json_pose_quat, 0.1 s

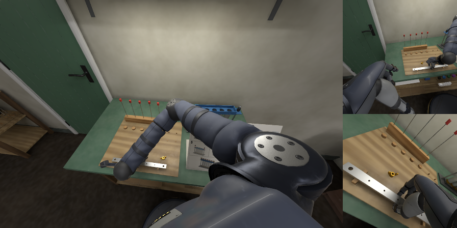R 418 -32 29, -2 3 -100, 74 -67 -3, 9, tips 15 29 125, 15 64 126, 7 43 74, -10 40 66, -22 39 60. L 401 341 332, -25 -43 -87, -87 50 0, 72, tips 15 12 123, 16 -105 124, 6 -43 74, -10 -40 66, -22 -39 60. Base. Head -35 47. Camera 116 -45 690, 56 -39 -73, -57 -82 0
{"right": {"position": [0.418, -0.032, 0.029], "rotation": [0.016, -0.913, -0.407, 0.006], "gripper": 0.009, "thumb": [0.015, 0.029, 0.125], "index": [0.015, 0.064, 0.126], "middle": [0.007, 0.043, 0.074], "ring": [-0.010, 0.040, 0.066], "little": [-0.022, 0.039, 0.060]}, "left": {"position": [0.401, 0.341, 0.332], "rotation": [0.222, 0.484, -0.836, 0.128], "gripper": 0.072, "thumb": [0.015, 0.012, 0.123], "index": [0.016, -0.105, 0.124], "middle": [0.006, -0.043, 0.074], "ring": [-0.010, -0.040, 0.066], "little": [-0.022, -0.039, 0.060]}, "base": [0.000, 0.000, 0.000], "head": [-0.609, 0.820]}

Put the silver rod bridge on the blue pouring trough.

{"right": {"gripper": 0.000, "thumb": [0.017, 0.052, 0.116], "index": [0.019, 0.039, 0.116], "middle": [0.007, 0.043, 0.071], "ring": [-0.010, 0.040, 0.063], "little": [-0.021, 0.040, 0.058]}, "left": {"position": [0.400, 0.341, 0.333], "index": [0.016, -0.106, 0.124]}}
